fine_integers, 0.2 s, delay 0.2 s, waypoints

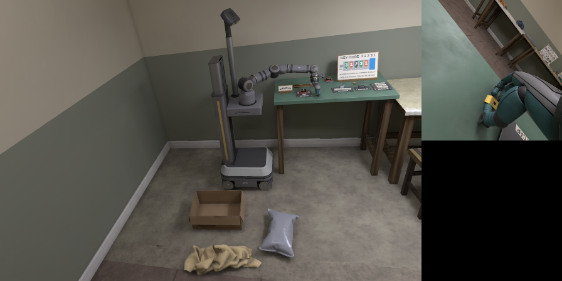R 618 70 -2, 0 0 -100, 12 -99 0, 11, tips 14 23 91, 14 57 91, 6 37 62. Base. Camera 341 -2062 948, -26 81 -52, 96 21 -16
61828,7012,-248,31321,1952,44,1127,1400,2271,9052,1430,5658,9129,567,3657,6181,0,0,0

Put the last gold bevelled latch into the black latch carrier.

61809,7114,-389,31376,1979,23,552,1504,2547,9050,1492,4975,9204,568,3652,6115,-6,10,2
